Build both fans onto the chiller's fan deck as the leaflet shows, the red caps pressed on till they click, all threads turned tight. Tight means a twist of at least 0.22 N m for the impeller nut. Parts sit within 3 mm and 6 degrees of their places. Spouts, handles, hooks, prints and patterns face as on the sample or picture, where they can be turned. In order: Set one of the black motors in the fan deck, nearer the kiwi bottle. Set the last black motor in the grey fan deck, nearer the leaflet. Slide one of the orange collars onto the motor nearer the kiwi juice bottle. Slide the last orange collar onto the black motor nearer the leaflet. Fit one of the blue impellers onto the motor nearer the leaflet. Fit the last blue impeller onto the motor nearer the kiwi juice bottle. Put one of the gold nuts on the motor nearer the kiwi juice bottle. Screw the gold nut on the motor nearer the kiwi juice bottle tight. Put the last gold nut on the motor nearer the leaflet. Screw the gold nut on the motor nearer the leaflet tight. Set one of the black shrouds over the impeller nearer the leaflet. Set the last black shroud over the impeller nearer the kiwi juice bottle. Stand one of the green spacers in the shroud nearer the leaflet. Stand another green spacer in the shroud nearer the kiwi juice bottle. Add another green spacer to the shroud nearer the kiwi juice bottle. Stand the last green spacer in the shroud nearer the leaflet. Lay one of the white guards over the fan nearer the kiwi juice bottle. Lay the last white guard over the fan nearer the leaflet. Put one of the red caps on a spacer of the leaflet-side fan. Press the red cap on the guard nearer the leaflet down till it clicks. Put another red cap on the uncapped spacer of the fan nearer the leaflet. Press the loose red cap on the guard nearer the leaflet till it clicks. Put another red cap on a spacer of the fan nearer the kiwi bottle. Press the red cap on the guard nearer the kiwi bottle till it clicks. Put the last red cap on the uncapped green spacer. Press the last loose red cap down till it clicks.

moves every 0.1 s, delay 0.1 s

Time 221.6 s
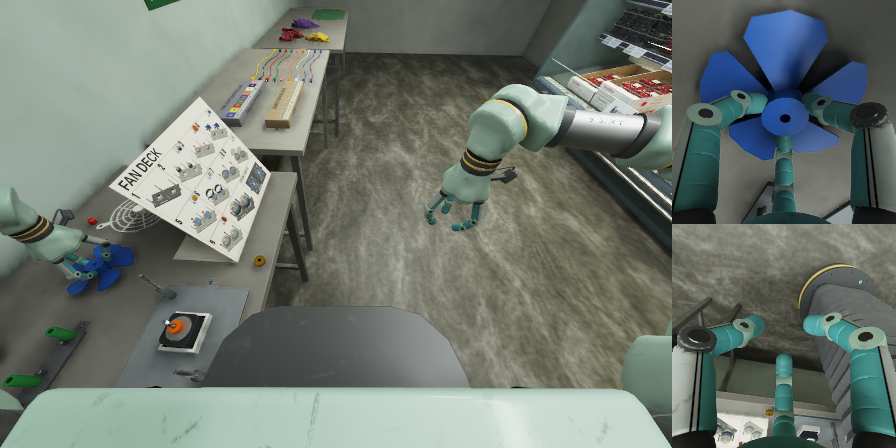C551 R564599332500600500465500406043t500471646i526515646m474515646e621534291 L332636320500600500566500575036t500527646i522487645m478487645e357551259 E500552

L525470496500506500500
L537462494500510500500
L547457492500514500500
L550457492500516500500
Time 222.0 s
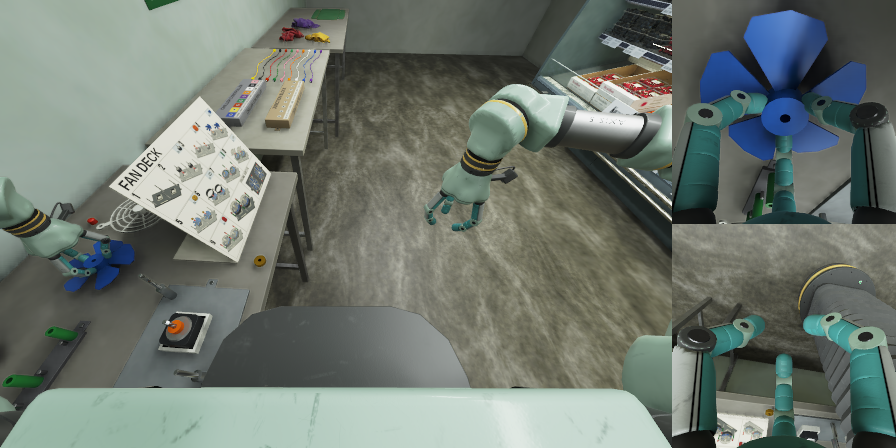C551 R564599332500600500465500406043t500471646i526515646m474515646e622534291 L341626319500600500572500569036t500527646i522487645m478487645e356548252 E500552

L545463493500515500500
L536471494500511500500
L523481495500507500500
hold
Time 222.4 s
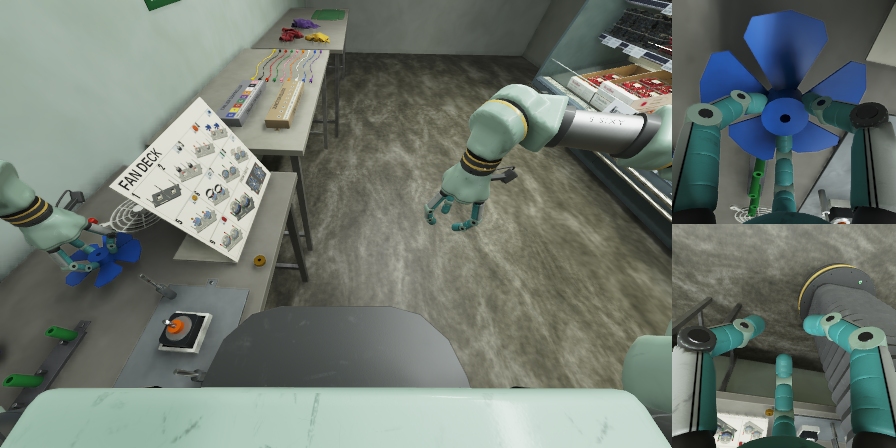C551 R564599332500600500465500406043t500471646i526515646m474515646e621534291 L353616317500600500581500559036t500527646i522487645m478487645e354547247 E500552

hold
hold
hold
B499500500
B491500505
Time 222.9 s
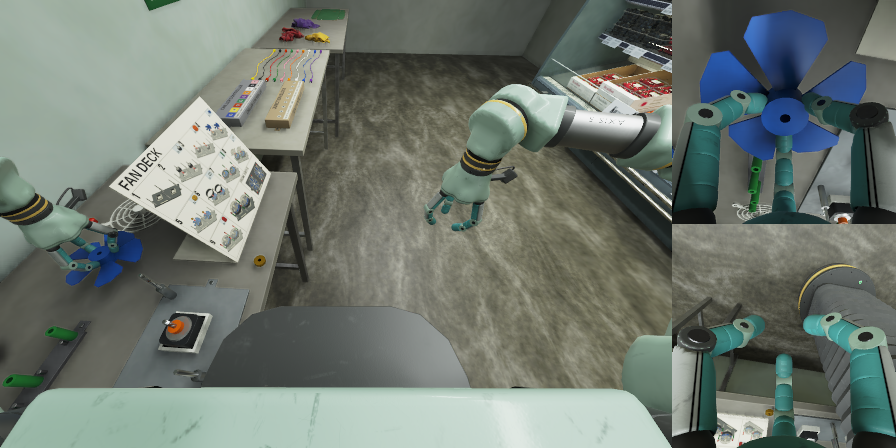C551 R564599332500600500465500406043t500471646i526515646m474515646e621534291 L354616317500600500582500558036t500527646i522487645m478487645e354547247 E500552

B476499512
B460499521
B449499526
B446498527
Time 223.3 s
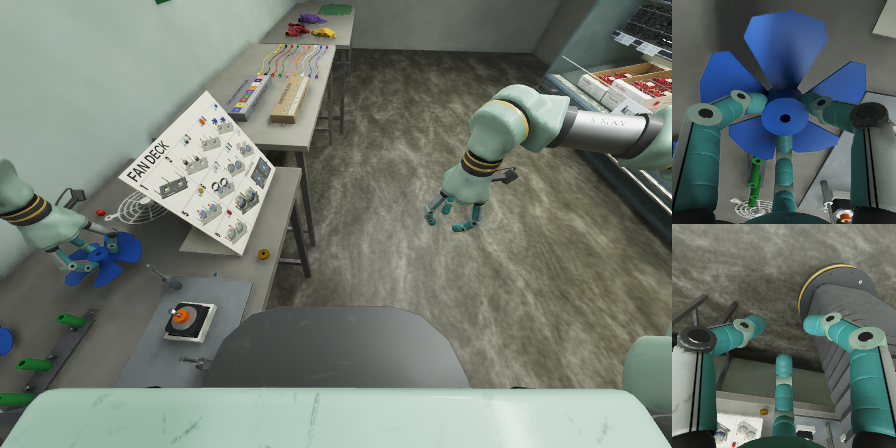C552 R563599329500600499465499406043t500471646i526515646m474515646e621533285 L354616315500600499581501558036t500527646i522487645m478487645e354546237 E500552

L501497496i483511492 B450498525
B462499519
B479500511
hold
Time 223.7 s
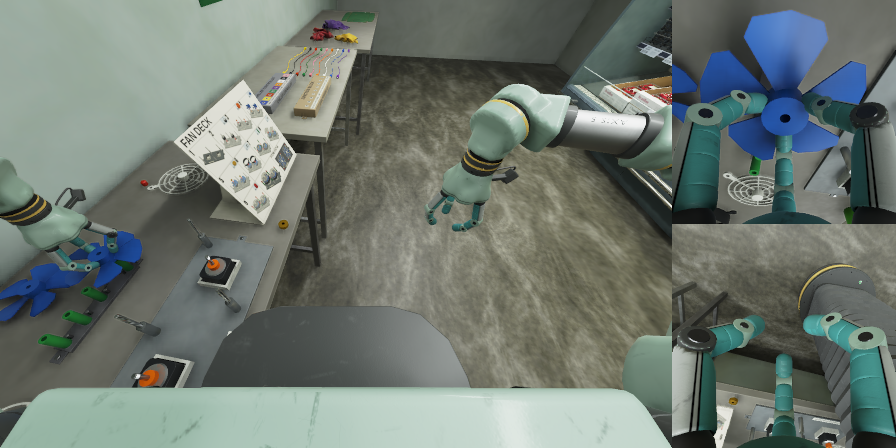C551 R564598333500600501465501406043t500471646i526515646m474515646e622534295 L354615318500600501581499558036t500527646i522487645m478487645e355547251 E500552

hold
hold
hold
hold
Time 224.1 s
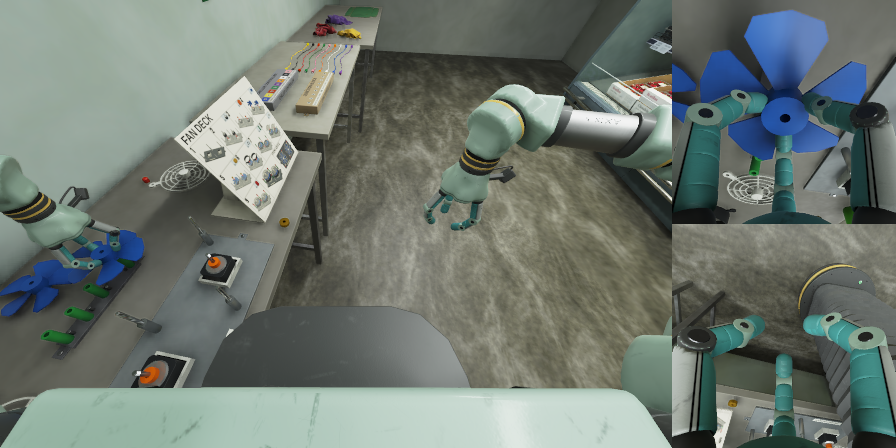C552 R564600332500600499465499406043t500471646i526515646m474515646e621534290 L354616317500600499582501558036t500527646i522487645m478487645e354546246 E500552

hold
hold
hold
hold
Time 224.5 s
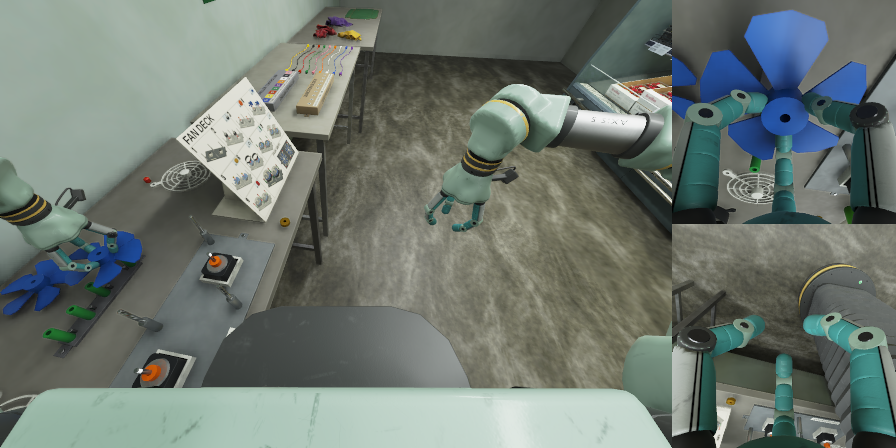C551 R564598332500600500465500406043t500471646i526515646m474515646e622534292 L354615317500600500581500558036t500527646i522487645m478487645e354547248 E500552

hold
hold
hold
L502496497
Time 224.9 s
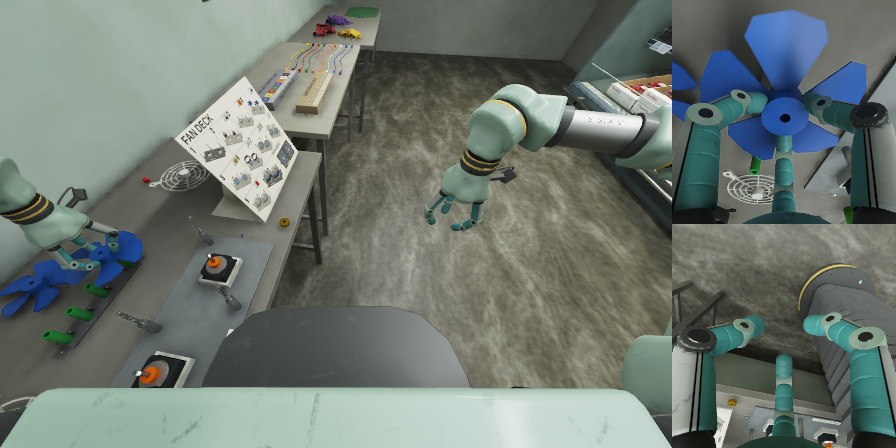C552 R564599332500600500465500406043t500471646i526515646m474515646e621534290 L354616317500600500581500558036t500527646i522487645m478487645e354547246 E500552

R501499498 L505489498
L512481499500501500500
L527472500500502500500
L542467500500503500500t500485494m516511492
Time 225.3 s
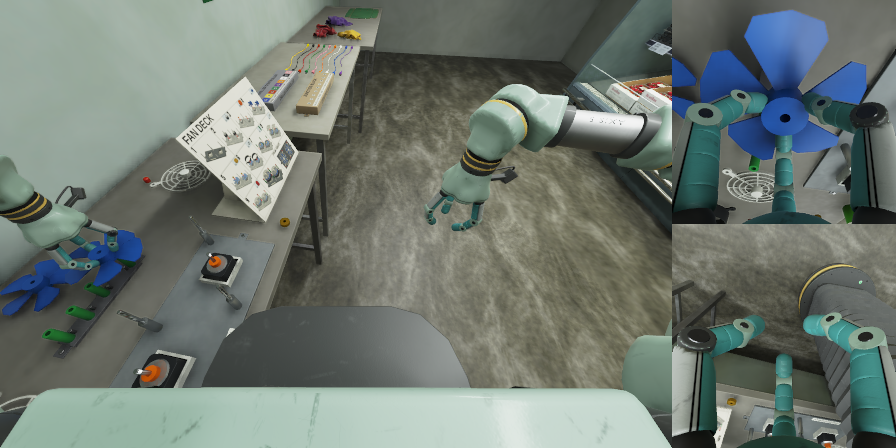C551 R564599332500600500465500406043t500471646i526515646m474515646e621534291 L356613317500600500582500558036t500527646i522487645m478487645e354546247 E500552

L555467499500504500500
L562469497500505499500
L566473497500505499500
L568476498501505499500
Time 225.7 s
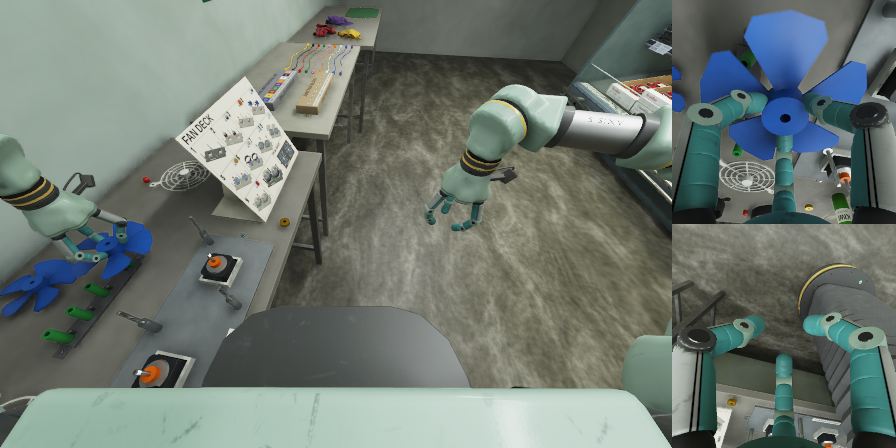C551 R564599332500600500465500406043t500471646i526515646m474515646e621534291 L369604317500600500584500555036t500527646i522487645m478487645e355545248 E500552

L569481498501506499500
L570484498500506499500
L570489497500506499500e510487534
L571493498500506498500
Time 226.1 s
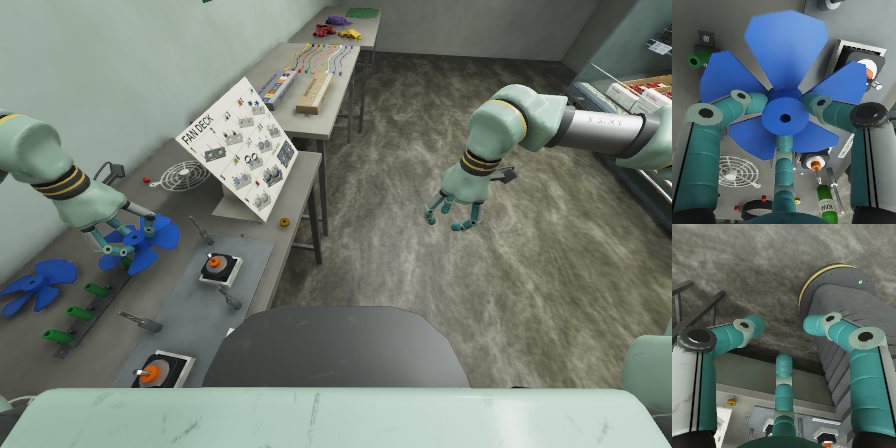C551 R564599332500600500465500406043t500471646i526515646m474515646e621534291 L390598317501600501587499550036t500527646i522487645m478487645e356542254 E500552

L569503498501505498500
L565512498500505498500
L550521497500504499500
L533524498500503499500
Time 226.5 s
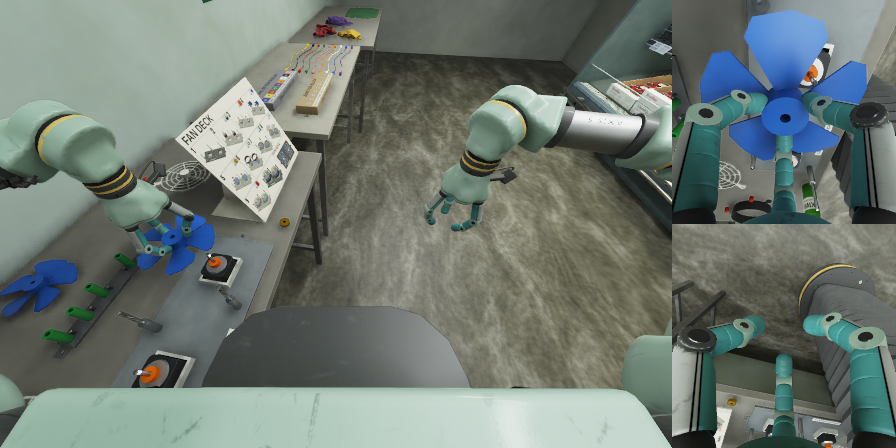C551 R563599332500600500465500406043t500471646i526515646m474515646e621534291 L413599317502600501590498544036t500527646i522487645m478487645e361540269 E500552

L517519498
L507511498
hold
hold
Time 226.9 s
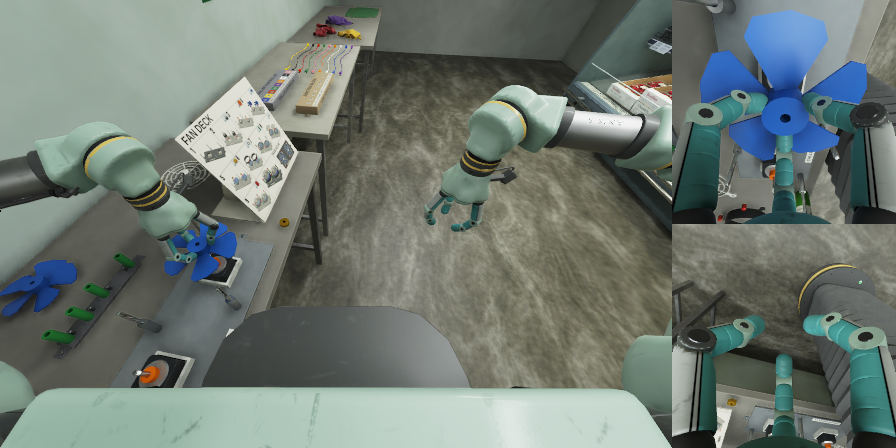C551 R563599332500600500465500406043t500471646i526515646m474515646e621534291 L419605316503600501591497542036t500527646i522487645m478487645e362542272 E500552

hold
hold
hold
hold
L500499499
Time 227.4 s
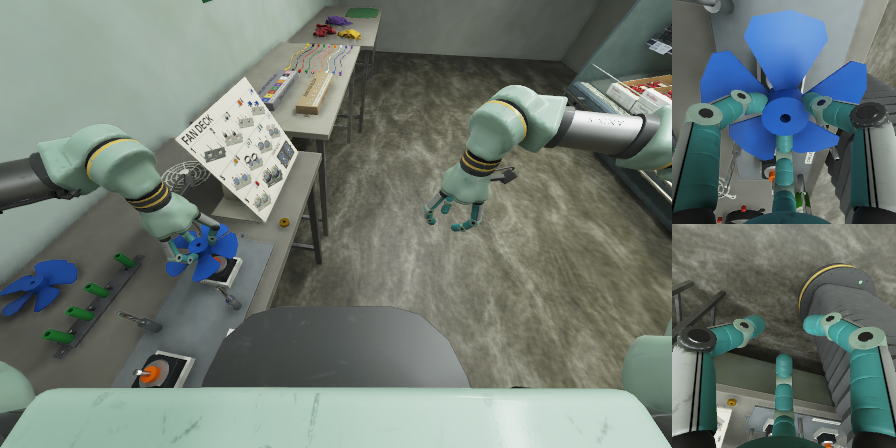C551 R563599332500600500465500406043t500471646i526515646m474515646e621534291 L419605316503600501591497542036t500527646i522487645m478487645e363542272 E500552

L499499499
hold
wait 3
L501500499
L501502499
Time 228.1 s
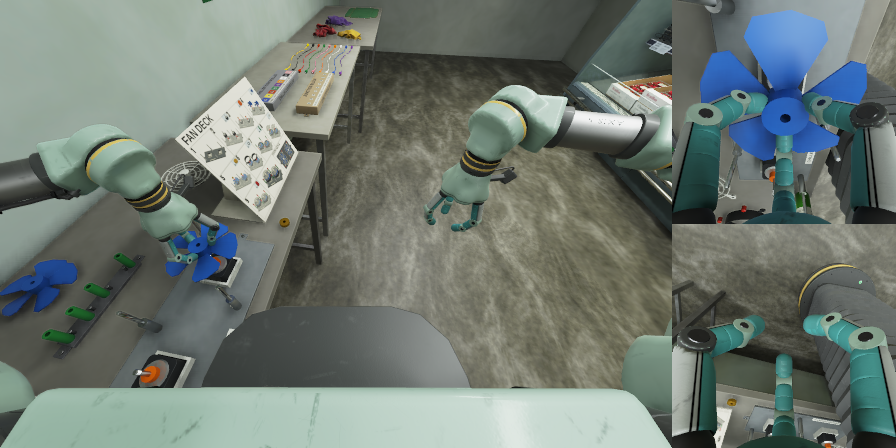C551 R563599332500600500465500406043t500471646i526515646m474515646e621534291 L419606317503600501591497542036t500527646i522487645m478487645e362542272 E500552

L501504500
L501506500
L501506500
L500506499
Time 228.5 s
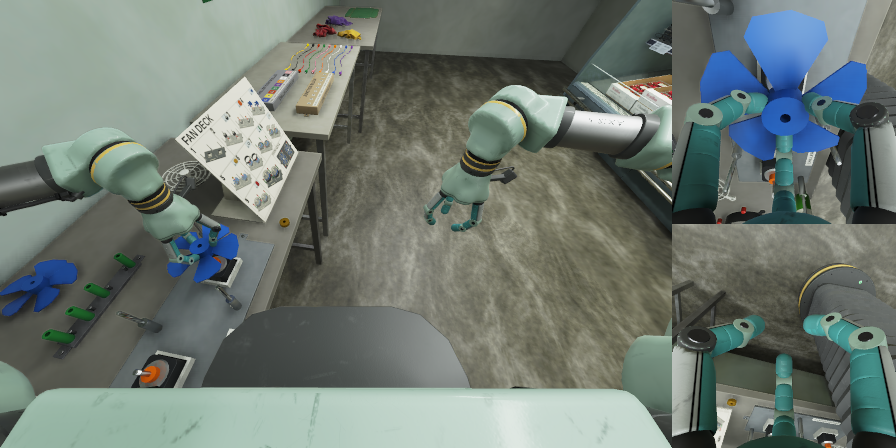C551 R563599332500600500465500406043t500471646i526515646m474515646e621534291 L419607317503600501591497542036t500527646i522487645m478487645e363542272 E500552

L500506499
L500507499
L500507499
hold
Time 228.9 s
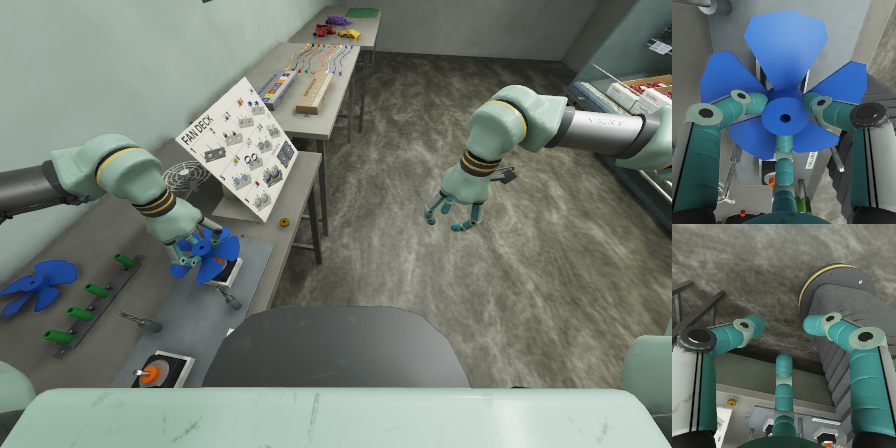C551 R563599332500600500465500406043t500471646i526515646m474515646e621534291 L419610317503600501591497542036t500527646i522487645m478487645e363544272 E500552

hold
hold
hold
L501507499
L501514499
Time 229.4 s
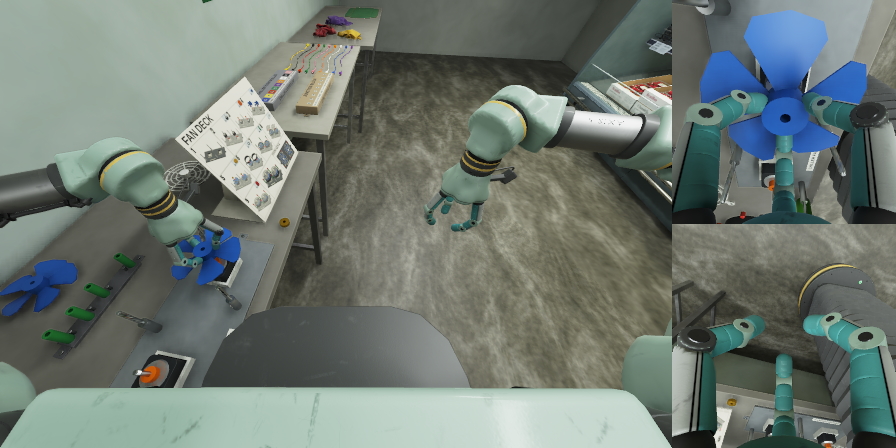C551 R563599332500600500465500406043t500471646i526515646m474515646e621534291 L419611317503600501591497542036t500527646i522487645m478487645e363544272 E500552

L500519499
L500519499
L500514499
L500509499t500488496i488509495m513508495
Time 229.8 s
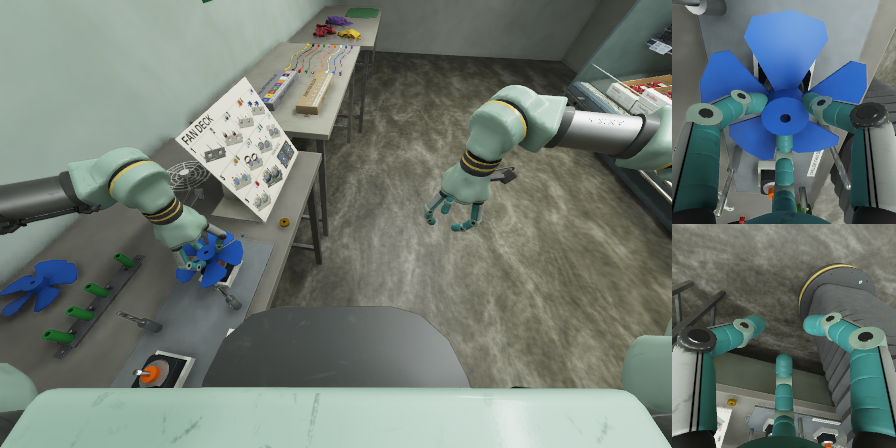C551 R563599332500600500465500406043t500471646i526515646m474515646e621534291 L419617317503600501591497542036t500527646i522487645m478487645e363547273 E500552

L500504499t500496499i496503499m504503499
L500502498t500501500i501500500m499500500
Lt500502500i502499500m498499500
Lt500503500i503498500m497499500
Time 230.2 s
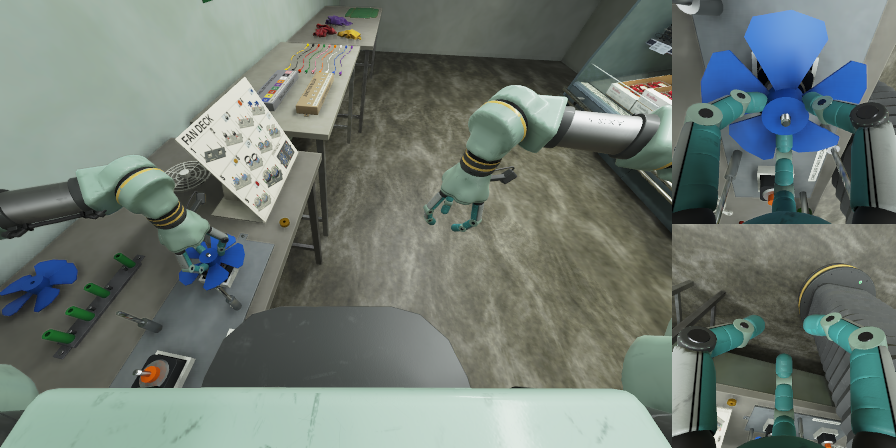C551 R563599332500600500465500406043t500471646i526515646m474515646e621534291 L419618317503600501591497542038t500528646i523487646m477487646e363547273 E500552

L501499499t500504500i503498500m497498500
Lt500508500i507495500m493496500
L501499499i507496500
Lt500505500m494497500
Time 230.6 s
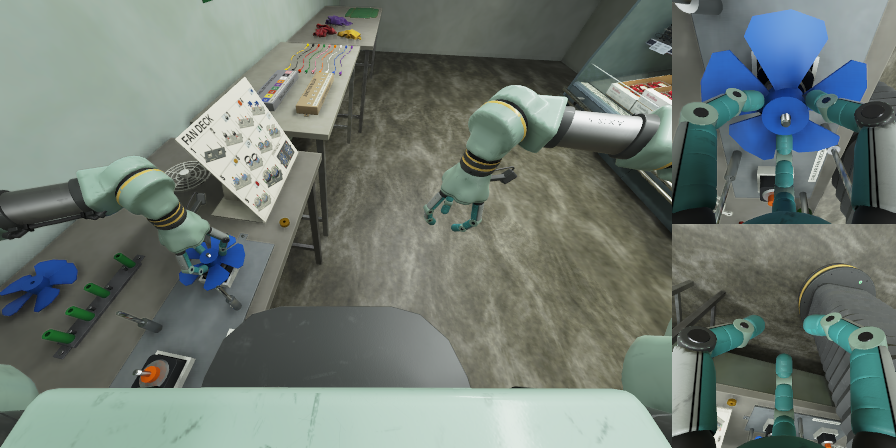C551 R563599332500600500465500406043t500471646i526515646m474515646e621534291 L419619317503600501591497542051t500534646i528484646m472484646e363547273 E500552

L500498499
L500489499m498499501
L500477499
L496461498
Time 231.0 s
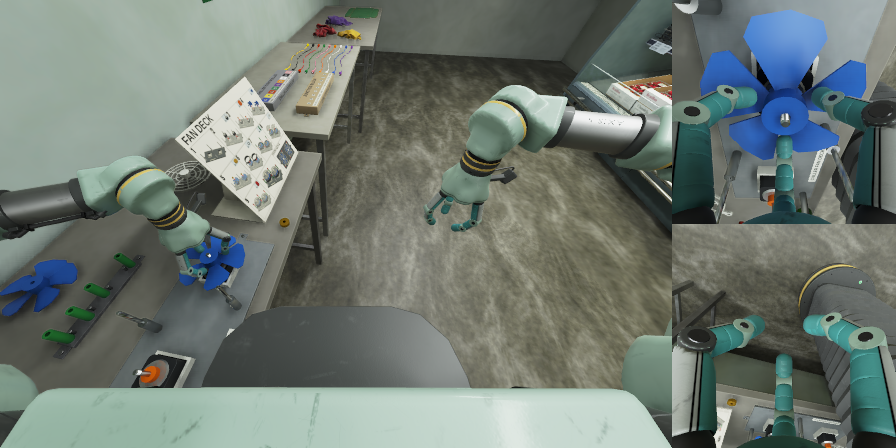C551 R563599332500600500465500406043t500471646i526515646m474515646e621534291 L419618317503600501591497542059t500538646i532482646m467482646e363547273 E500552

L489451497
L471458496500499500500i501499501
L453473494500498501500
L438489493500495502500
